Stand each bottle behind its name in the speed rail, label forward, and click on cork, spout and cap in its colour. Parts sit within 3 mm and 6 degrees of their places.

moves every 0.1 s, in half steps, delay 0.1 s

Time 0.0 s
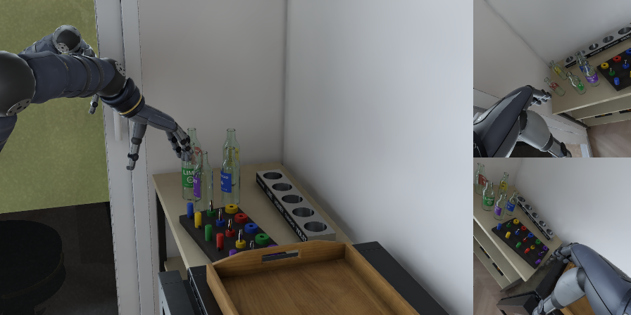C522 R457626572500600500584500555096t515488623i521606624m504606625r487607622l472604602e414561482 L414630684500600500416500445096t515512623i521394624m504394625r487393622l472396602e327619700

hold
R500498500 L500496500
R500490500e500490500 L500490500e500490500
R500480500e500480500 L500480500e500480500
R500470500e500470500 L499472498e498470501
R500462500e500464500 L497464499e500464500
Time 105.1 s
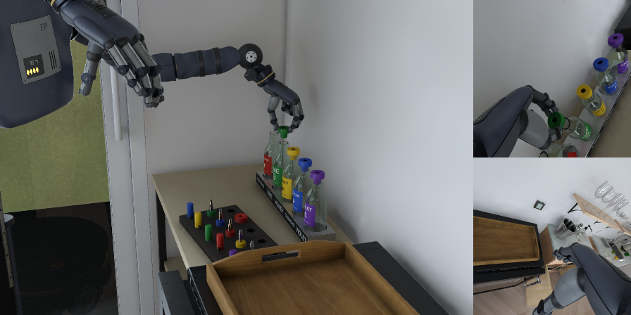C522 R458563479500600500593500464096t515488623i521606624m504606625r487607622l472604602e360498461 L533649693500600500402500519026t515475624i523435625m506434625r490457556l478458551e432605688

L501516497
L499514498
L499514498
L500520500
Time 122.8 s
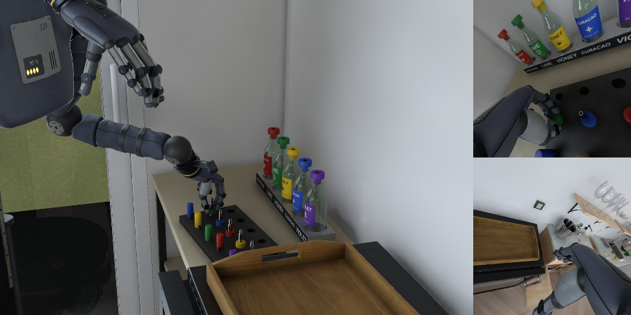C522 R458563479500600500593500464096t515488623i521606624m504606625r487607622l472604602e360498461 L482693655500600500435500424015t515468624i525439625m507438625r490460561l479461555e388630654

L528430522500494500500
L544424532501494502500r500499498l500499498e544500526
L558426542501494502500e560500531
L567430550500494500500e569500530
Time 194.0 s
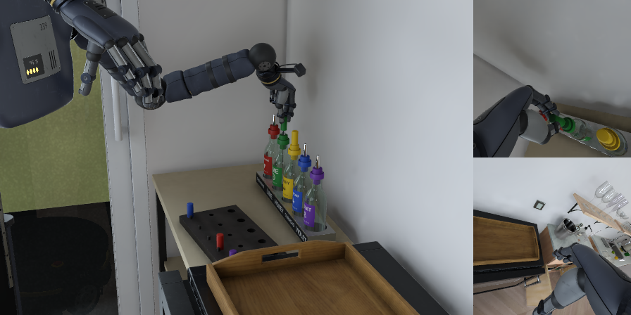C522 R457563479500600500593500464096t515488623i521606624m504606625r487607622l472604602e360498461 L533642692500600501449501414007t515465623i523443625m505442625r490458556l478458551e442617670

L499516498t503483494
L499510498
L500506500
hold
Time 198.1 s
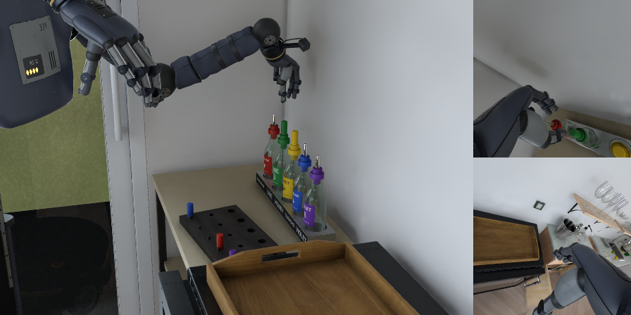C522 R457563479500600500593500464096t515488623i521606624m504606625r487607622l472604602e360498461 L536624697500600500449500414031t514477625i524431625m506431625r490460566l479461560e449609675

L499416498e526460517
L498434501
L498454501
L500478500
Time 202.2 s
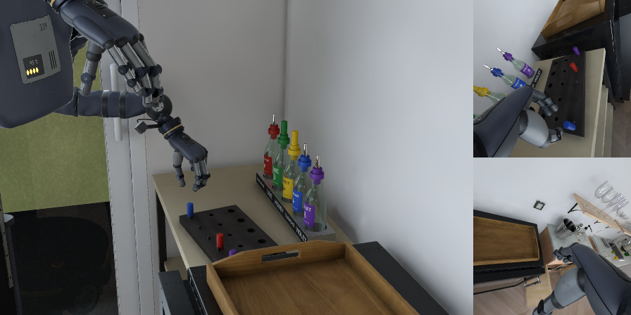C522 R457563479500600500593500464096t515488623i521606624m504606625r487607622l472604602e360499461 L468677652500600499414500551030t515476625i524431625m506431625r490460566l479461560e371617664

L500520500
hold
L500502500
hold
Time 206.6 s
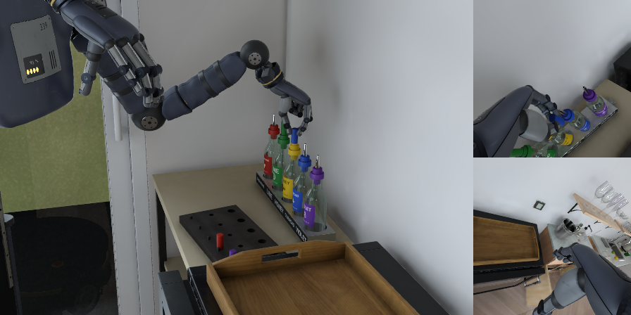C522 R458563479500600500593500464096t515488623i521606624m504606625r487607622l472604602e360498461 L539635650499600500401499488007t514464624i524442625m505442625r490457556l478458550e445625653

L519502500499496498500
hold
hold
hold
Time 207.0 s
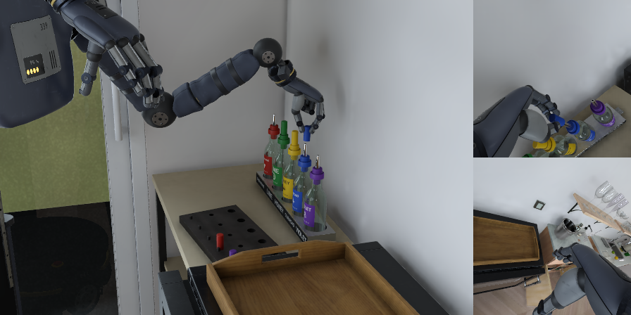C522 R458563479500600500593500464096t515488623i521606624m504606625r487607622l472604602e360498461 L545634650500600500401500484007t514464624i524442625m505442625r490457556l478458550e450623651

L497506499501500497500
L496514499
L494516500
L498514501
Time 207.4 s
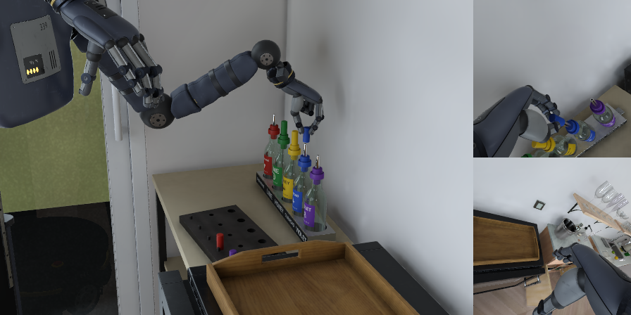C522 R458563479500600500593500464096t515488623i521606624m504606625r487607622l472604602e360498461 L544636650501600501401501484007t514464624i524442625m505442625r490457556l478458550e448624651

L500512500
L500514500
L500518500
L500524500
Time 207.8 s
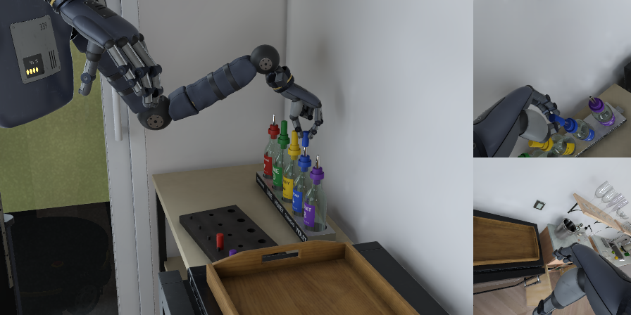C522 R457563479500600500593500464096t515488623i521606624m504606625r487607622l472604602e360498461 L544639650501600501401501484007t514464624i524442625m505442625r490457556l478458550e447624651

L498524501
L498522501
L500518500
L500516500
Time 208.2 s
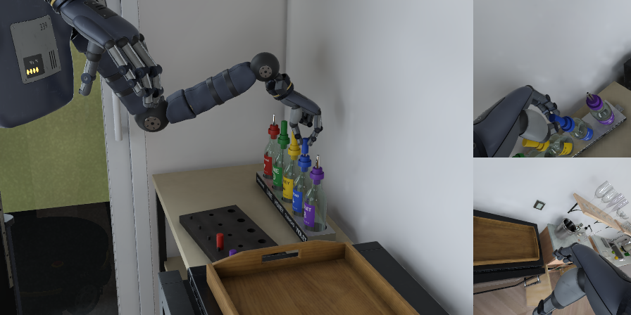C522 R458563479500600500593500464096t515488623i521606624m504606625r487607622l472604602e360498461 L544644650501600501401501484007t514464624i524442625m505442625r490457556l478458550e445625650

L500510500
hold
hold
hold
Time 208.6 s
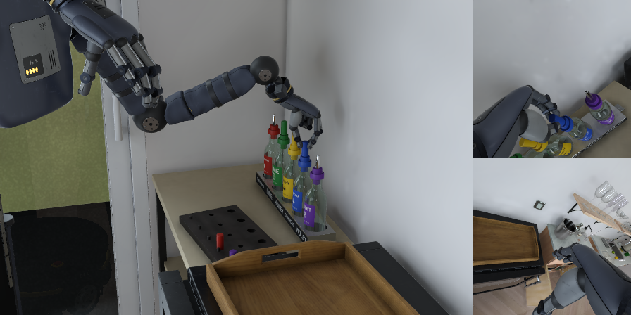C522 R457563479500600500593500464096t515488623i521606624m504606625r487607622l472604602e360498461 L544645650501600501401502484007t514464624i524443625m505442625r490457556l478458550e445626650

L500504500t504476491i497513495m500512495
Lt503480493i497511496m500509496
L500502500499500503500t501493498i499504499m500503499
L500500500t500501500i500499500m500499500
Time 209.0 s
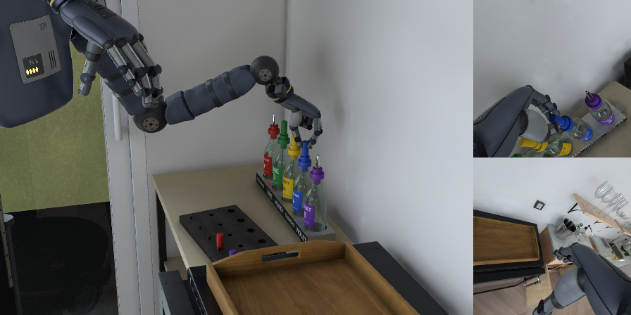C522 R457563479500600500593500464096t515488623i521606624m504606625r487607622l472604602e360498461 L544645650501600501401501484007t514465624i524443625m505442625r490457556l478458550e445626650

L500500500499500503500t500502500i501498500m500498500
L500498500t500503500i500497500m500497500
L500484500t500504500i500496500m500496500
L503470501t501508500i500491500m500490500r500502504l501502504
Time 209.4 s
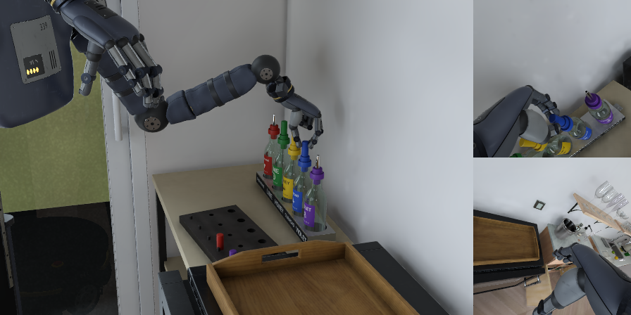C522 R458563479500600500593500464096t515488623i521606624m504606625r487607622l472604602e360498461 L544645650500600500401500484013t514468624i524440625m505440626r490457556l478458550e445625650

L511470503i500493500m500492500r500501504l500501503
L522478503t501504500m501495500r500502507l501502506
L527492504l500501502
L527500504r500500504l501502503
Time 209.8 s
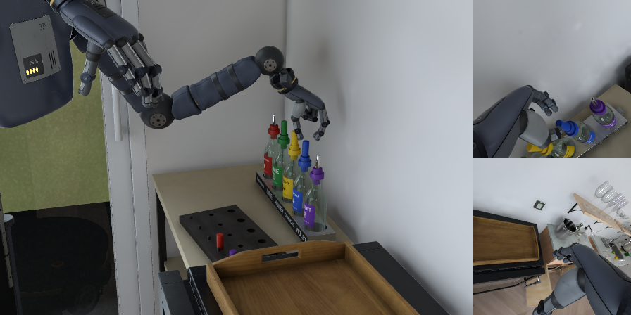C522 R457563479500600500593500464096t515488623i521606624m504606625r487607622l472604602e360498461 L547639650500600500401500484028t515474624i524432625m506431626r490459561l478460555e449623651

L516504503r500500502l501501503
L505506503r500500502
L500508500r500500502
L498510501r500500502
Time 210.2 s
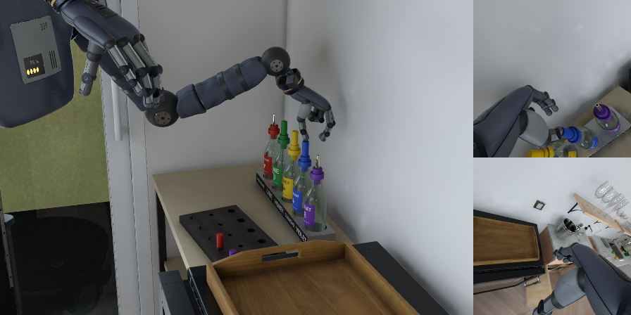C522 R458563479500600500593500464096t515488623i521606624m504606625r487607622l472604602e360498461 L550640651500600500401500484028t515474624i524432625m506431626r490459565l479462558e452622650

L497520503l500499501
L495532504
L496540506t500501500
L496548506
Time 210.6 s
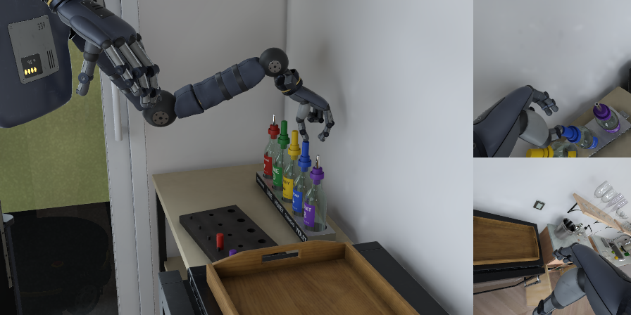C522 R456563479500600500593500464096t515488623i521606624m504606625r487607622l472604602e360498461 L549640651501600500401501484026t516472624i524432625m506431626r490459566l479461559e451622650

L498548507t498504501
Lt497506502
Lt497507503
L501546504t496508503
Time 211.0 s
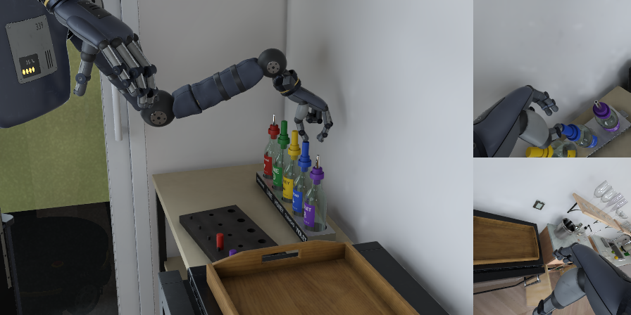C522 R456563478500600500593500464096t515488623i521606624m504606625r487607622l472604602e360498461 L548641651501600499401501484024t517471622i524432625m506431626r490459566l479461560e451622650

L501544504t496508503
L503530501t495509503
L506516498t495510503
L506506498t495510502
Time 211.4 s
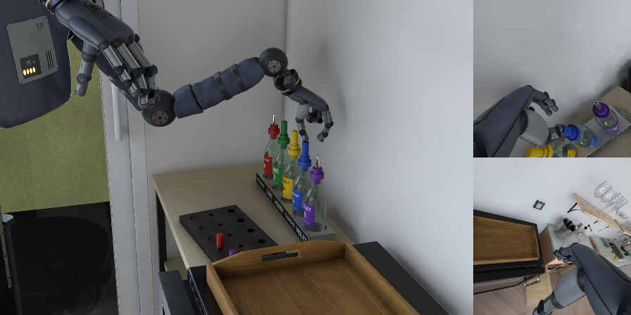C522 R456563479500600500593500464096t515488623i521606624m504606625r487607622l472604602e360498461 L549641651500600499401500484025t516472624i524432625m506431626r490459566l479461560e451622650

L502496499t497510501i499499500m500499500
L496486495
L489478487t500503500
L472488467501498497500t502496499
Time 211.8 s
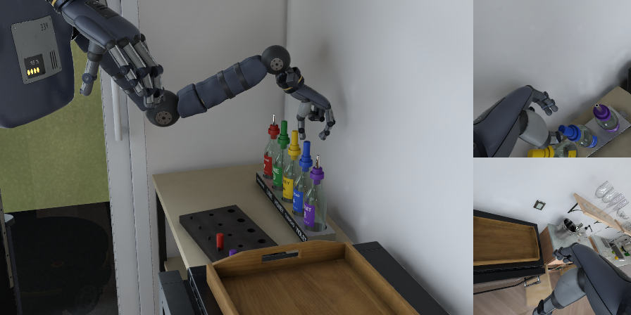C522 R458563479500600500593500464096t515488623i521606624m504606625r487607622l472604602e360498461 L549639650499600500401499484037t512482626i523431625m506430626r490459566l479461560e452622650

L458512448500496500500t503494499
L447534435500494500500t503494499
L444546430500494500500
L440552427500494500500
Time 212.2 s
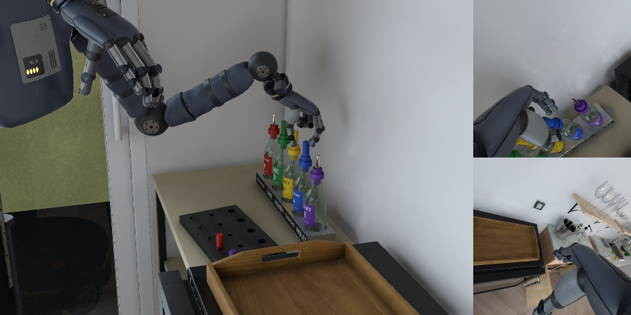C522 R458563479500600500593500464096t515488623i521606624m504606625r487607622l472604602e360498461 L540642639500600500402500481031t515477625i523431625m506430626r490459566l479461560e446626646

L438554426500494500500
L438554426501494502500
L440554427501494502500e445518486
L442552426500494500500e451510512
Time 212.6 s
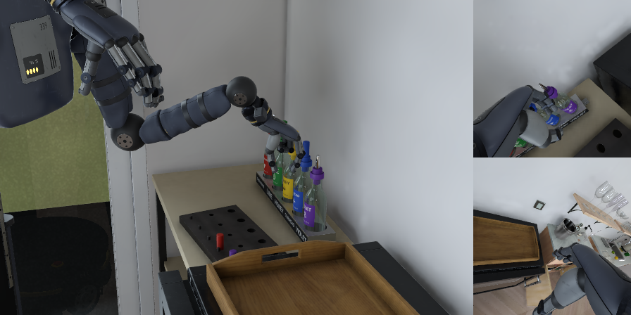C522 R457563479500600500593500464096t515488623i521606624m504606625r487607622l472604602e360498461 L527653623500600500403500476030t515476625i523431625m506430626r490459566l479461560e432634638

L440554427500496500500e456508514
L439554427498496501500e463506510
L439554427498494501500e471504509
L440552427500494500500e478502505
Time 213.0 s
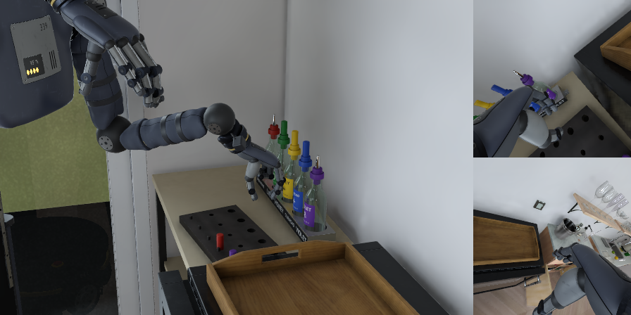C522 R458563479500600500593500464096t515488623i521606624m504606625r487607622l472604602e360498461 L514664608500600500404500472030t515476625i523431625m506430626r490459566l479461560e423635640

L440554427500494500500e485502501
L444554430498494501500e484502490
L448554437499494503500e492502490
L462546454e498502494
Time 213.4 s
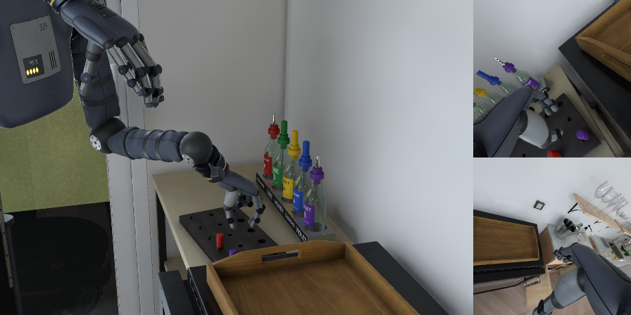C522 R458563479500600500593500464096t515488623i521606624m504606625r487607622l472604602e360498461 L502676592500600500405500468030t515476625i523431625m506430626r490459566l479461560e419636640

L479536473e504500501
L490520489500500500500e505498503
hold
hold
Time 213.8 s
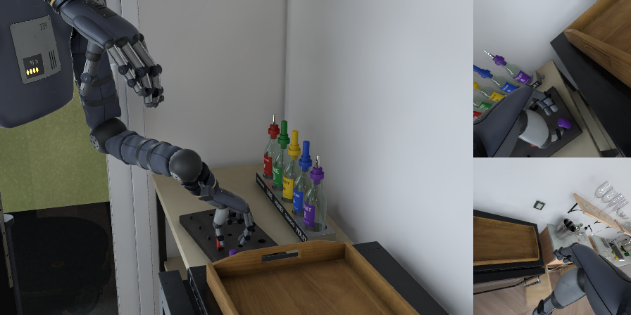C522 R458563479500600500593500464096t515488623i521606624m504606625r487607622l472604602e360498461 L497682587500600500406500467030t515476625i523431625m506430626r490459566l479461560e419636639

hold
hold
L502508499
L503518501
L503528501
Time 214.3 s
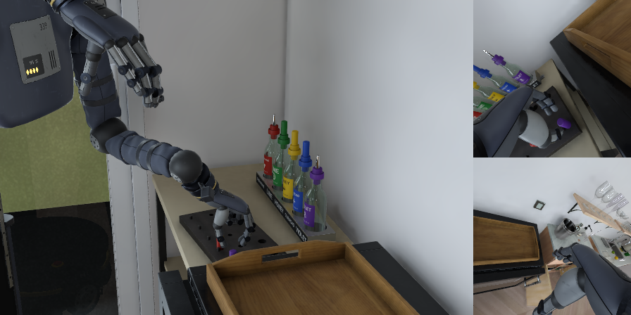C522 R457563479500600500593500464096t515488623i521606624m504606625r487607622l472604602e360498461 L498683587500600500406500467030t515476625i523431625m506430626r490459566l479461560e419636639

L501532502t500495500i500504500m500505500
L500528500t500494500i500505500m500506500
L498522501m500506500
L500512500t500495500i500505500m500506500
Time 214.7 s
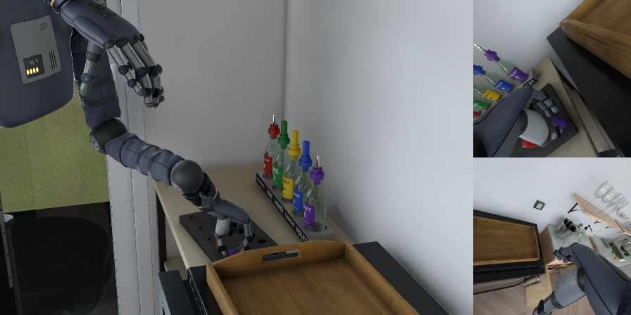C522 R458563479500600500593500464096t515488623i521606624m504606625r487607622l472604602e360498461 L498689587500600500406500467021t515471625i523435625m506435626r490459566l479461560e419636639

Lt500495500i500505500m500506500
Lt500495500i500505500m500506500
Lt500495500i500505500m500506500
Lt500500499i500505500m500501499
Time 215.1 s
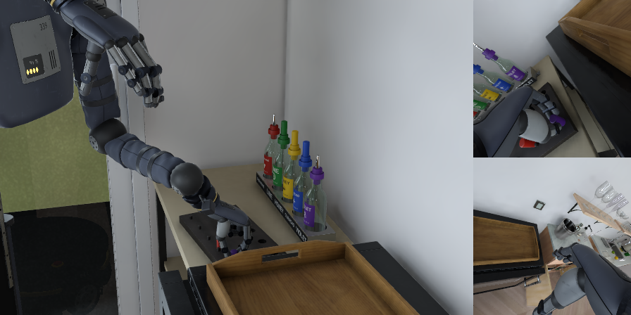C522 R457563479500600500593500464096t515488623i521606624m504606625r487607622l472604602e360498461 L498690587500600500406500467012t515467625i523440626m507441626r490459566l479461560e419636638

Lt500494498i500502499m500503498
Lt501485495i499504498m499507496r500500498l500500498
Lt502478493i499507497m499510496r500500497
Lt502483495i499507498m499508497l501500497
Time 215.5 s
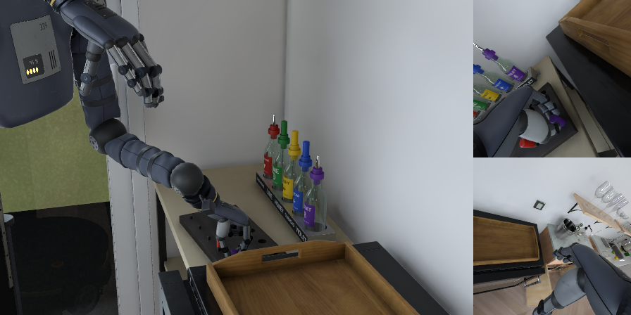C522 R457563479500600500593500464096t515488623i521606624m504606625r487607622l472604602e360498461 L498690587500600500406500467009t515466624i524441625m506442625r490459565l478461559e419636638

Li499507497r500500497
Lt501486495i498508497m500509496r500500497l501499498
Ll501499498
L500498500r500500497l500500498
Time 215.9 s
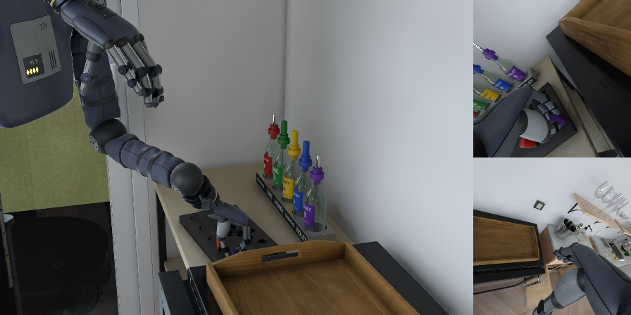C522 R457563479500600500593500464096t515488623i521606624m504606625r487607622l472604602e360498461 L498690587500600500406500467008t515465624i524442625m506442626r490459562l479460556e419636638

L500484500l500500498
L503466503
L515446514t502485495m499508496r500499497l500499498
L529432524e525494519
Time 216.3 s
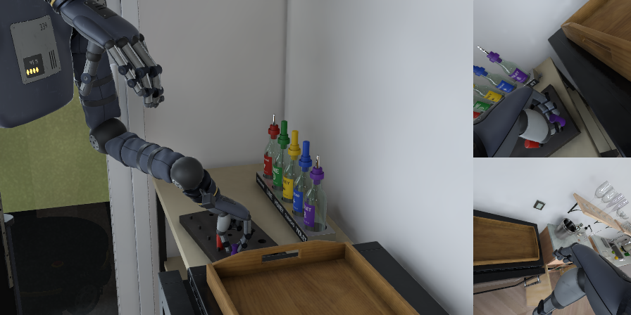C522 R458563479500600500593500464096t515488623i521606624m504606625r487607622l472604602e360498461 L498685588500600500406500467008t515465624i524442625m506442626r490460560l479460553e419636639

L543426534e537490522
L553428542r500499498l500499499e543488522
L559432546e545486521
L560434548e547484521
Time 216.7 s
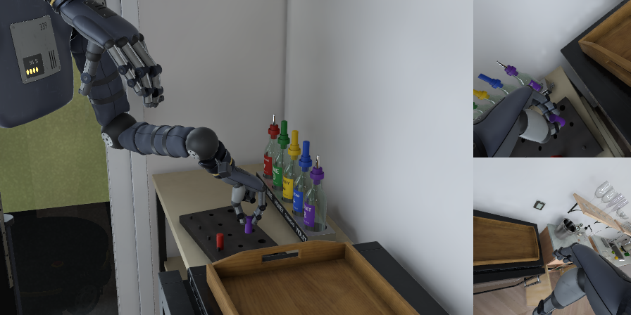C522 R458563479500600500593500464096t515488623i521606624m504606625r487607622l472604602e360498461 L508670595500600500406500467008t515465624i524442625m506442625r490458557l478459552e425634643

L560436550e549482520
L563436551e550480519
L563438551e550478519
L563440551
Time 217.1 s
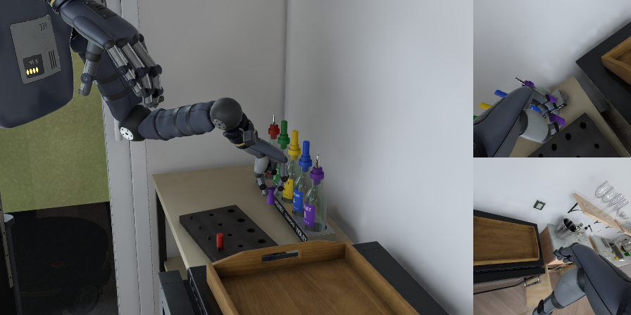C522 R457563479500600500593500464096t515488623i521606624m504606625r487607622l472604602e360498461 L521656606500600500406500467008t515465624i524442625m506442625r490458556l478458551e436630647

L563440553
L563440553
L563440553
L565444552499498498500
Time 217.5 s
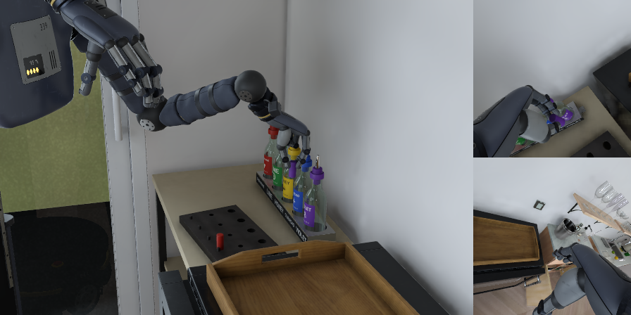C522 R458563479500600500593500464096t515488623i521606624m504606625r487607622l472604602e360498461 L535644617500600500406500467008t515465624i524442625m506442625r490458556l478458551e447625650

L562450549
L557458547
L543476534
L528494522
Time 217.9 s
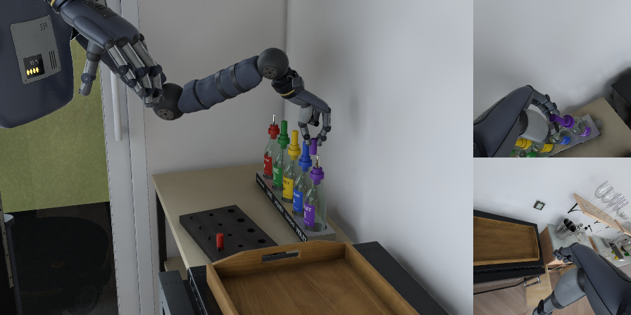C522 R458563479500600500593500464096t515488623i521606624m504606625r487607622l472604602e360498461 L548634627500600500406500466008t515465624i524442625m506442625r490458556l478458551e457618652

L512502511
hold
L500500500
hold
L499502498
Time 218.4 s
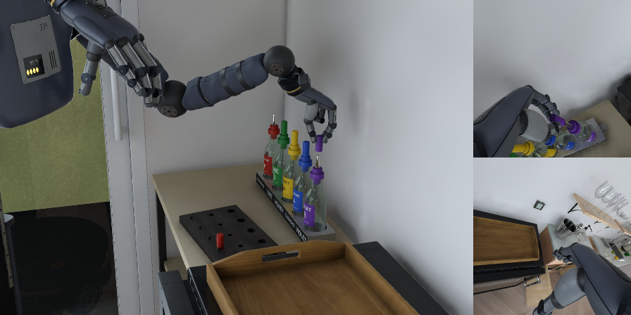C522 R457563479500600500593500464096t515488623i521606624m504606625r487607622l472604602e360498461 L550634629500600500406500466008t515465624i524442625m506442625r490458556l478458551e459616653

L497508499
L495514497501500497500
L495516497
L497516499i498508497m500507497r500499499
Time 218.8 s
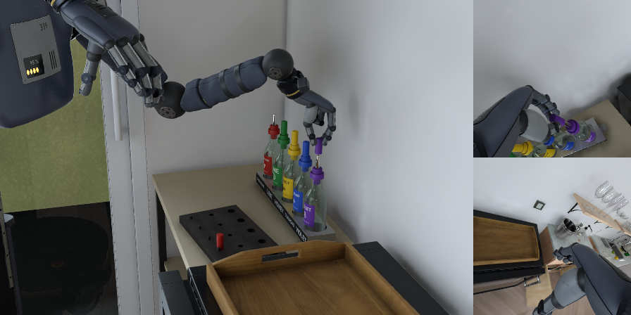C522 R458563479500600500593500464096t515488623i521606624m504606625r487607622l472604602e360498461 L550636629501600500406502466008t515465624i524442625m506442625r490458556l478458551e458617653

L500514500
L500514500
L500518500
L500522500
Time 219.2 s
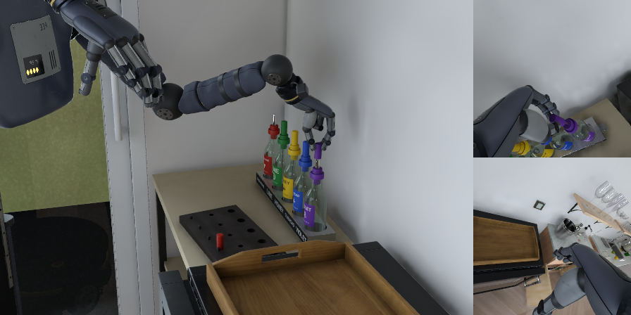C522 R458563479500600500593500464096t515488623i521606624m504606625r487607622l472604602e360498461 L550639629502600500406502466008t515465624i523442625m506442625r490457556l478458551e456618653

L500524500
L500522500
L498520501
L500516500
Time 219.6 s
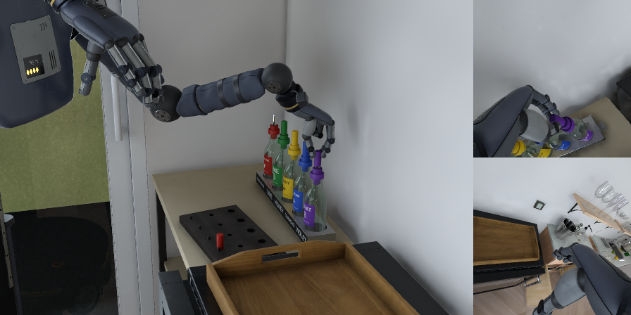C522 R457563479500600500593500464096t515488623i521606624m504606625r487607622l472604602e360498461 L550644629501600500406501466008t515465624i523442625m506442625r490457556l478458551e455619652

L500510500
Lt501484495i499509497
Lt501482494i498510497m500508497
Lt502480493i498511496m500509496
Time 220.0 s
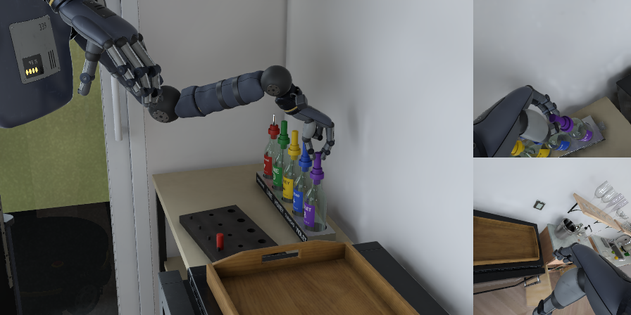C522 R457563479500600500593500464096t515488623i521606624m504606625r487607622l472604602e360498461 L549645629502600500406502466008t515465624i524442625m506442625r490457556l478458551e454620652

Lt503475490i497513495m500512495
Lt503473489i498514494m499513494
L500504500t502479492i498511496m499510496
L500502500499500503500t501493498i499504499m500503499
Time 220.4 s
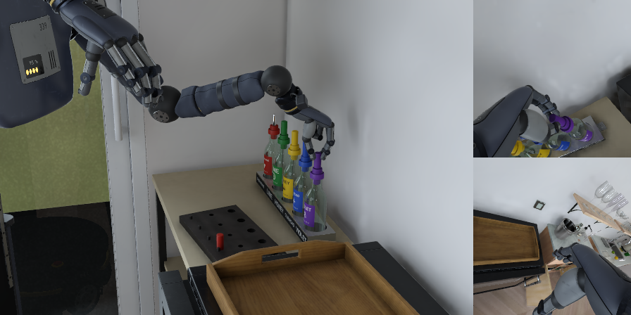C522 R457563479500600500593500464096t515488623i521606624m504606625r487607622l472604602e360498461 L550645629502600500406502466007t514465624i524443625m506442626r490457556l478458551e454620652

L500500500499500504500t500501500i499499500m501499500
Lt501503500i500498500m500498500
L500498500t500503500i500496500m500497500
L500484500t500504500i500496500m500496500
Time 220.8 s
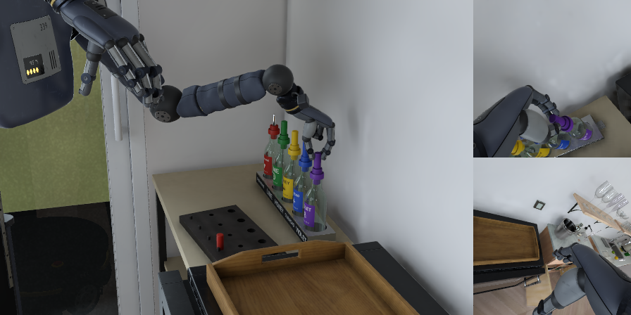C522 R458563479500600500593500464096t515488623i521606624m504606625r487607622l472604602e360498461 L550645629500600500406500466012t514467624i523440625m506441626r490457556l478458551e455619652

L503470501t500507500i500490500m500490499r500502504l501502502
L510470505i500490500m500490499r500501503l500501503
L520480508i500491500m500491499r500502507l501502506
L526492508i500498500m500496500r500501504
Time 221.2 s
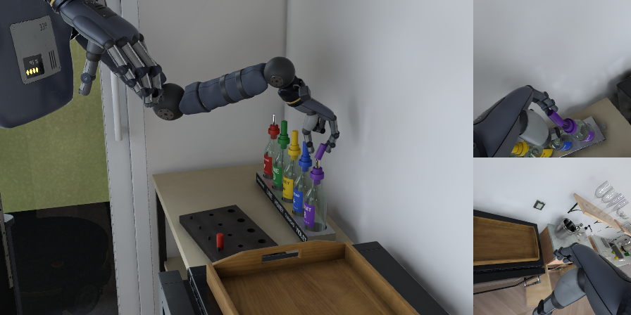C522 R457563479500600500593500464096t515488623i521606624m504606625r487607622l472604602e360498461 L551640629500600500406500466029t514474624i523430625m506431625r490459559l478460554e457618652

L526500508i500502500m500501500l500500503
L516504505m500503501r500500502l500500502
L505506503i500502500l500500502
L500508500t501500500m500502500r500500502
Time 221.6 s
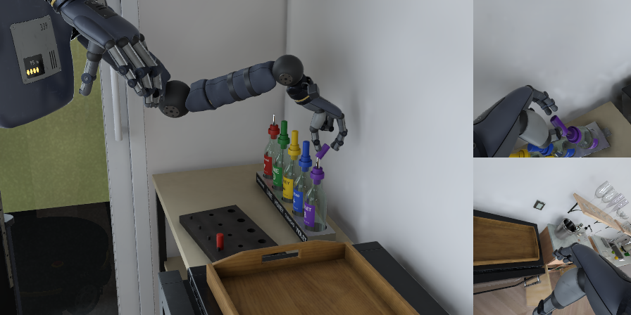C522 R458563479500600500593500464096t515488623i521606624m504606625r487607622l472604602e360498461 L555640631500600500406500466029t514475624i523431625m506430625r490460563l478460558e460616651

L497512499r500500502e498500507
L496520501r500500502
L495530504
L494538506503502501500
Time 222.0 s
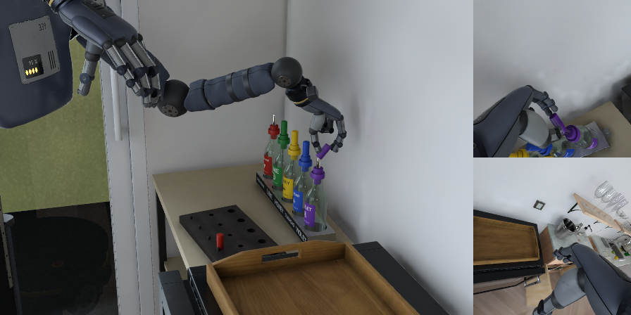C522 R457563479500600500593500464096t515488623i521606624m504606625r487607622l472604602e360499461 L555641631501600500406501466026t515473624i523431625m506432625r490460565l478461559e460616652

L496536506
L499514503
hold
L497498499
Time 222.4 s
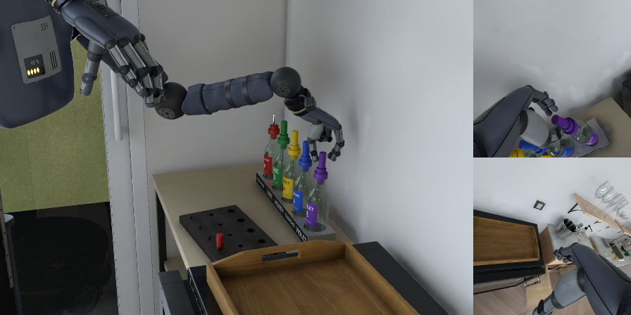C522 R458563479500600500593500464096t515488623i521606624m504606625r487607622l472604602e360499461 L554647632500600501406500467028t515475624i523431625m506432625r490460566l478461559e457617652

hold
hold
L506484498
L507468496498498501500
